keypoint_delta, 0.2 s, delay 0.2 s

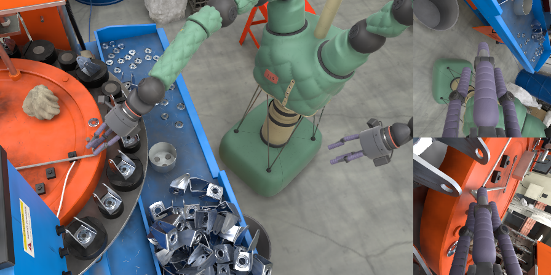R -273 957 539, -69 55 -47, 0 -65 -76, 20. L 442 929 522, -66 75 5, -75 -66 -4, 42. Camera 1940, 5 85 52, 100 -6 0

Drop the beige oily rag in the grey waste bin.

R505455533499502506499504505 L500500500
